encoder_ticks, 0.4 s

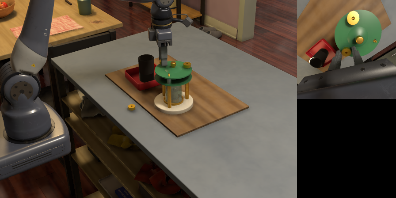R joints 10 31 77 0 72 14, 527 -86 165, 0 -1 -100, -42 -91 1, 32. Torso joints 528. Base. Camera -214 -1224 842, 44 73 -52, 85 -53 -4
2165,2402,2921,2044,2868,2213,32,528,0,0,2048

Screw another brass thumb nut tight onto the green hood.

2165,2404,2917,2042,2874,1621,32,528,0,0,2048
